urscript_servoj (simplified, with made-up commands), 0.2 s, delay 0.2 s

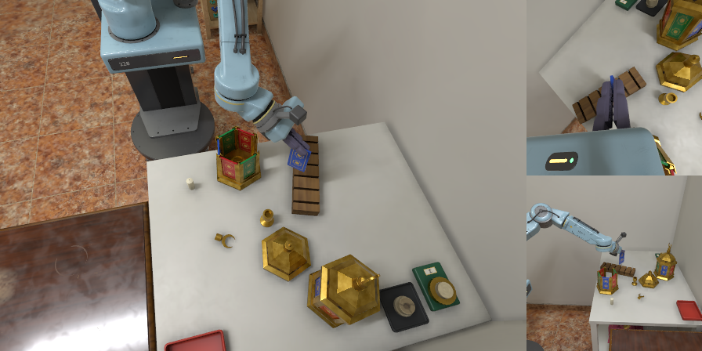R joints -51 60 -50 81 -47 -58 -85, 715 370 187, 54 63 -55, 76 -65 -1, 2. Torso joints 515. Camera 1030 180 707, -45 15 -88, 24 97 5
servoj([-0.8847, 1.0511, -0.8665, 1.4199, -0.8182, -1.0048, -1.4850])
rq_move(246)
set_torso([0.515])

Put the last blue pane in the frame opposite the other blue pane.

servoj([-1.0551, 0.9976, -0.9686, 1.6211, -0.7559, -0.7352, -1.4859])
rq_move(255)
